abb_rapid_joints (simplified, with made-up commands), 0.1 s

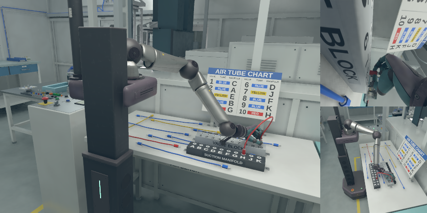R joints 30 105 -44 68 9 -58 -17, 436 -564 51, 13 -85 -52, 98 3 20, 0, tips 12 37 105, 18 57 108, 7 45 63, -10 43 56, -22 41 51. Torso joints 881. Base. Camera -749 -530 554, 87 40 -29, 43 -90 2
MoveAbsJ [30.4,104.7,-44.0,68.2,8.5,-57.9,-16.9], v10, fine, tool0;
g_MoveTo 0.0;
Set_thumb [11.8,36.5,105.4];
Set_index [18.4,56.8,108.2];
Set_middle [6.6,44.7,62.7];
Set_ring [-10.4,43.3,56.2];
Set_little [-21.9,41.5,50.7];
Set_torso [881.0];
Set_base [0.0,0.0,0.0];

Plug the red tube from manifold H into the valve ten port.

MoveAbsJ [32.0,106.4,-42.8,66.8,9.6,-60.9,-16.1], v100, fine, tool0;
Set_thumb [20.8,59.8,89.7];
Set_index [24.4,33.2,90.2];
Set_middle [6.6,44.7,62.6];
Set_ring [-10.5,43.5,56.0];
Set_little [-21.5,41.4,50.7];
Set_base [0.1,0.0,0.0];
